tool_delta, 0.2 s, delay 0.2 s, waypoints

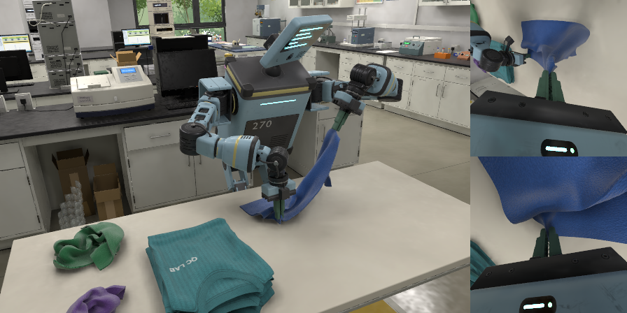R 135 680 1131, 3 100 -5, 90 -1 44, 4. L 362 421 1310, -45 87 -20, 83 49 27, 3. Base. Camera 1516, -1 37 93, 100 3 0

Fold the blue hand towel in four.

R498500460501495499498 L494507490497494512499 B500500500
